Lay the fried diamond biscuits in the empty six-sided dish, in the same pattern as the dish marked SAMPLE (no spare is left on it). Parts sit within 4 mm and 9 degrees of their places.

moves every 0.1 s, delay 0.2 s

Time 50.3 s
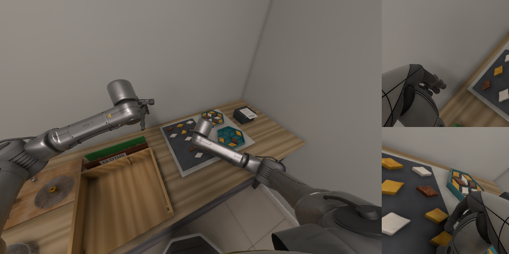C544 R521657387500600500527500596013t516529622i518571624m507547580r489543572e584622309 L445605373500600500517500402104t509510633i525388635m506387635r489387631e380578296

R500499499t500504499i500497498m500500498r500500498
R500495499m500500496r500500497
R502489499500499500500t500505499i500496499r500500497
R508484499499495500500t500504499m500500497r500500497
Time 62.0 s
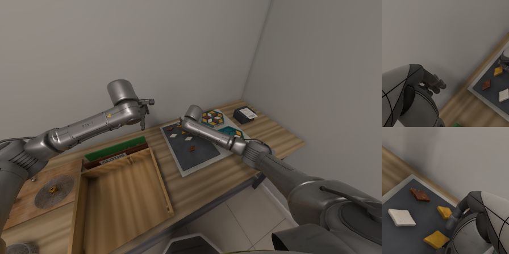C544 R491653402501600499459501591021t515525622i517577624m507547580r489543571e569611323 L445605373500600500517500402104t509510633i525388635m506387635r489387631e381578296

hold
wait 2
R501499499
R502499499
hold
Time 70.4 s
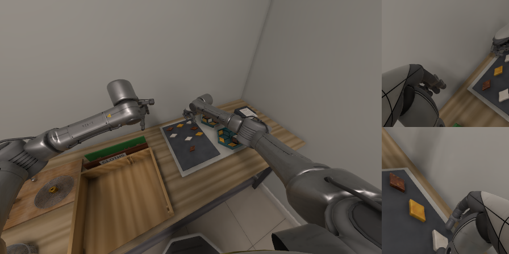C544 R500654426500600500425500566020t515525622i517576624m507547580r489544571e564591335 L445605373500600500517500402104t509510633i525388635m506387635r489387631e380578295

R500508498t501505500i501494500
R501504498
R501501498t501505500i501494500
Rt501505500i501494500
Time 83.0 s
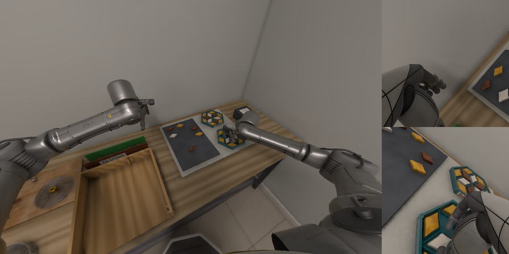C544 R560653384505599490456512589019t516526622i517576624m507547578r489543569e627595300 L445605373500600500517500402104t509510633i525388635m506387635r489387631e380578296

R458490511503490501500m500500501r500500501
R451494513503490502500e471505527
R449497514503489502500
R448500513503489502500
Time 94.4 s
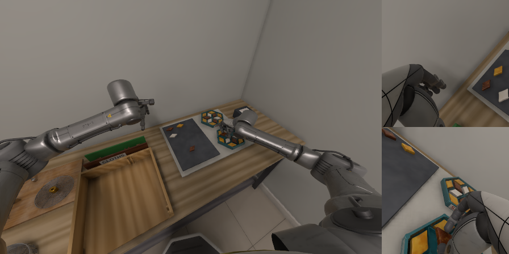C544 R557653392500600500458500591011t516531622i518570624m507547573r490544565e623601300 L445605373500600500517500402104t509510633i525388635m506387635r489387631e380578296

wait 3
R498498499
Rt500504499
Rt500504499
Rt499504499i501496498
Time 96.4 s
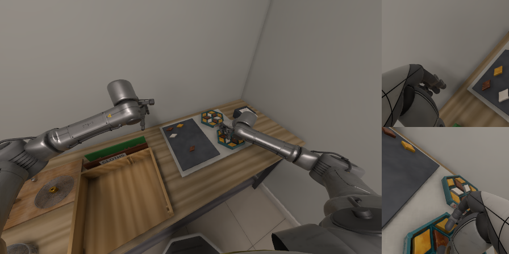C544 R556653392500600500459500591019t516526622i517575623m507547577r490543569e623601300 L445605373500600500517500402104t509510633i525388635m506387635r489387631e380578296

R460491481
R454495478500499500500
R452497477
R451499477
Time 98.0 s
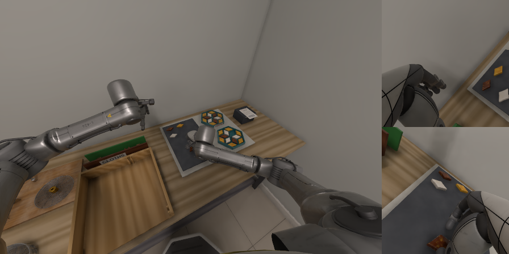C544 R503654367500600500457500590020t515525622i517576624m507547580r490543571e594619307 L445605373500600500517500402104t509510633i525388635m506387635r489387631e380578296

hold
R501500499
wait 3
R501504499
R501509499t500502500i500498500
R500509499t501505500i501495500
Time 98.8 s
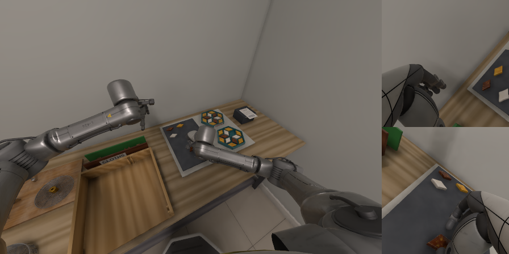C544 R504654367500600500457500590020t515525622i517576624m507547580r490543571e594620307 L445605373500600500517500402104t509510633i525388635m506387635r489387631e380578296

R500505500t501505500
Rt501505500i501495500
R500500499t501505500i500495500
Rt500500499i500498500
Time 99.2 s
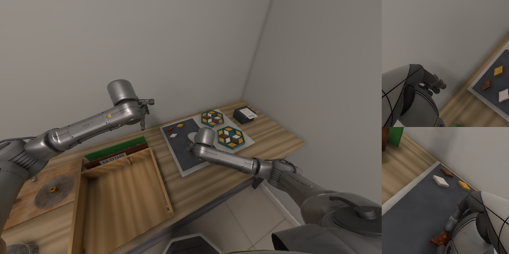C544 R504657368500600500457500590014t516529622i518572624m507547580r490543571e594621306 L445605373500600500517500402104t509510633i525388635m506387635r489387631e380578296

R500499499t500503499i500498499m500500499r500500499
R500494499t500504499i500497498m500500497r500500497
R501489499m500500496
R507485502t500504499r500500497
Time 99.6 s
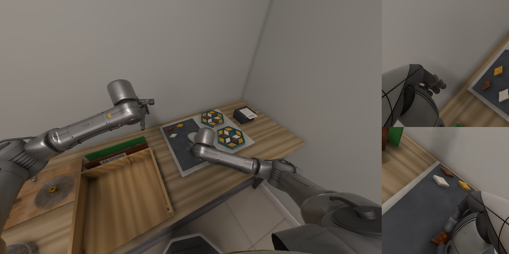C544 R504657367500600500457500590012t516531622i518570623m507547579r490543570e594620306 L445605373500600500517500402104t509510633i525388635m506387635r489387631e380578296

R515484506m500500497r500500497
R526486511m500500497r500501497
R535488516t500503499
R542491519e530481498
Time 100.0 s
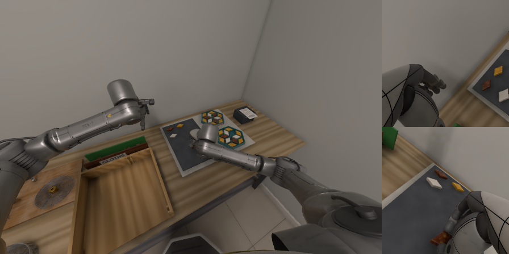C544 R510651370500600500457500590011t516531622i518570623m507547574r490544566e599617307 L445605373500600500517500402104t509510633i525388635m506387635r489387631e380578296

R545493520500501500500e530479497
R545496520
R545497521
R546498521
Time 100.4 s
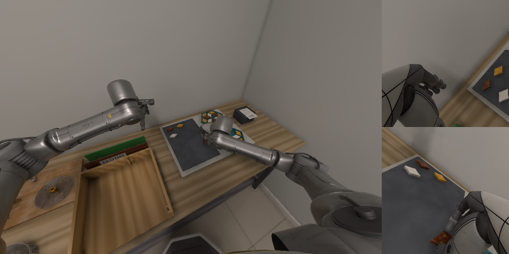C544 R528648379500600500458500591011t516531622i518570623m507547573r490544565e611609305 L445605373500600500517500402104t509510633i525388635m506387635r489387631e380578296

R545499520
R545500520
R545501521
R545502521500501500500
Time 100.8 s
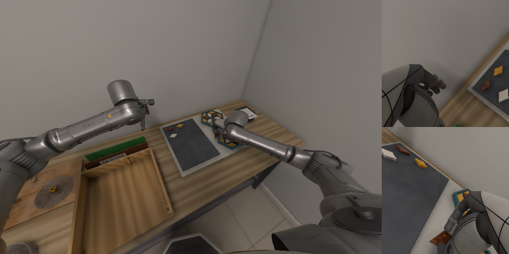C544 R547648388500600500458500591011t516531622i518570623m507547573r490544565e621602302 L445605373500600500517500402104t509510633i525388635m506387635r489387631e380578296

R544503520
R539505517
R531506513
R521506508
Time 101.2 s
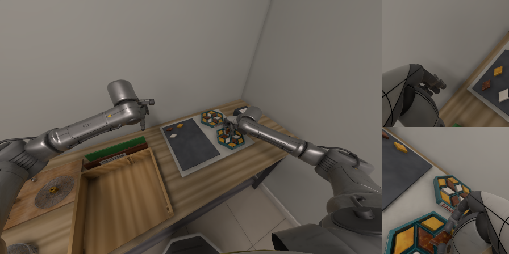C544 R566650397500600499458500591011t516531622i518570623m507547573r490544565e626596301 L445605373500600500517500402104t509510633i525388635m506387635r489387631e380578296

R512505505
R505503501
hold
R499499499
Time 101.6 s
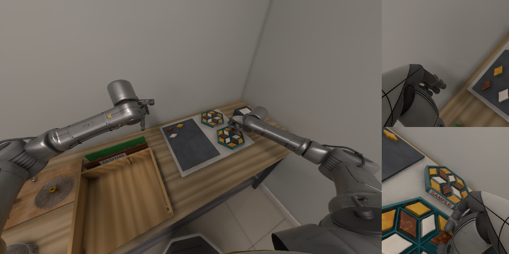C544 R572653400500600500458500591011t516531622i518570623m507547573r490544565e627595300 L445605373500600500517500402104t509510633i525388635m506387635r489387631e380578296

hold
R499499499
R499502499501499500500
R500505499501498500500t500502499
R500505498t500501500i500499500
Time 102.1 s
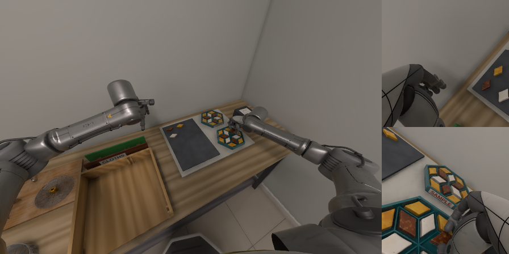C544 R572654400500600500458500591011t516531622i518570623m507547573r490544565e627595300 L445605373500600500517500402104t509510633i525388635m506387635r489387631e380578296

R499504498t500499500i500501500
R499502499
Rt500499500i500502500
R499494499t499496500i499505500m500500503r500499503
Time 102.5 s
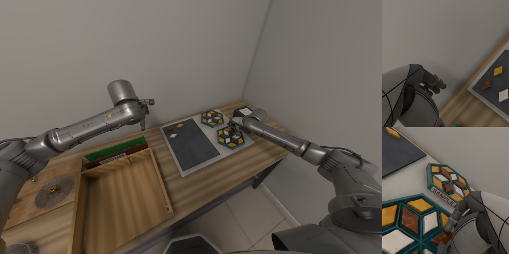C544 R573656400500600500457500590012t516530622i518571623m507547573r490544565e626596300 L445605373500600500517500402104t509510633i525388635m506387635r489387631e380578296

R500488498t499495500m500500505r500499504
R501480497m500500505r500500504
R503474496m500500503r500500503
R508466492t499496500i499504500m500500502e513478500
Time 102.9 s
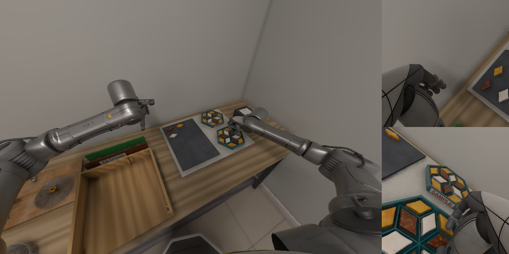C544 R573652400500600501457499590019t516526622i517576623m507547578r490543569e628594300 L445605373500600500517500402104t509510633i525388635m506387635r489387631e380578296

R513460489t499493500i499507500
R518456484499500500500t498491504i499509504r500500501
R520456481t498489507i500509507
R520462482i500507507
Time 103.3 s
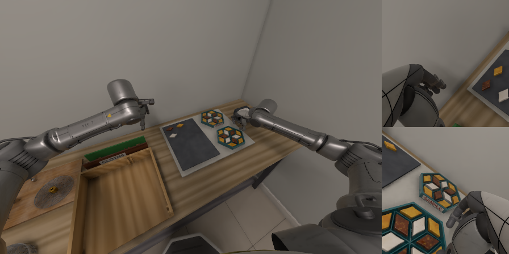C544 R578636395500600501457499590030t514519623i516583625m507547580r490543571e636582297 L445605373500600500517500402104t509510633i525388635m506387635r489387631e380578296

R517470485t499494504i500504504
R513478489t500498501
R508486492
R504493495t500501500
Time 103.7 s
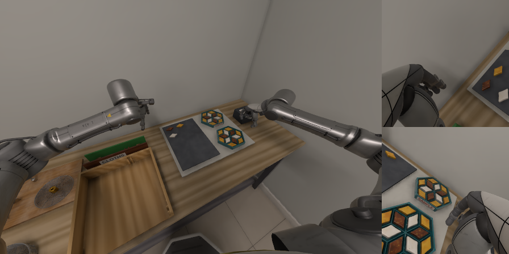C544 R585623390500600500457500590042t512510630i516591632m507547580r490543571e643571291 L445605373500600500517500402104t509510633i525388635m506387635r489387631e380578296

hold
hold
R499498499
hold
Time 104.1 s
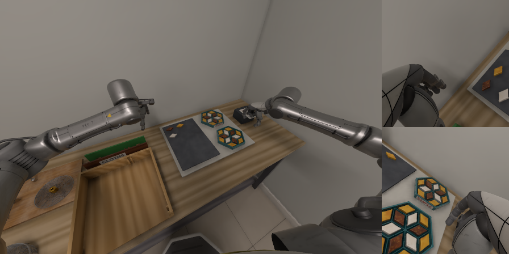C544 R587621389500600500457500590041t512511630i516591632m507547580r490543571e643569290 L445605373500600500517500402104t509510633i525388635m506387635r489387631e380578296

hold
hold
R499498498
hold
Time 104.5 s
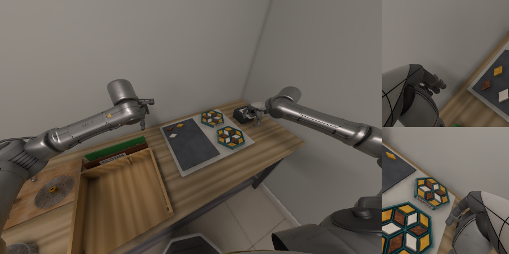C544 R587621389500600500457500590041t512511630i516591632m507547580r490543571e643569290 L445605373500600500517500402104t509510633i525388635m506387635r489387631e380578296

hold
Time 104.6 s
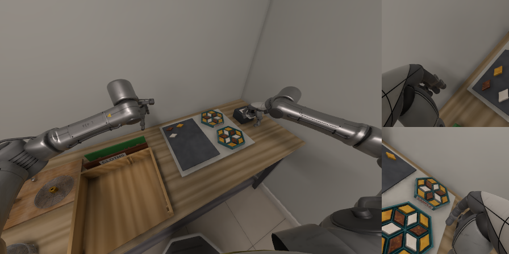C544 R587621388500600500457500590041t512511630i516591632m507547580r490543571e643569290 L445605373500600500517500402104t509510633i525388635m506387635r489387631e380578296

R499499499
hold
hold
hold
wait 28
done
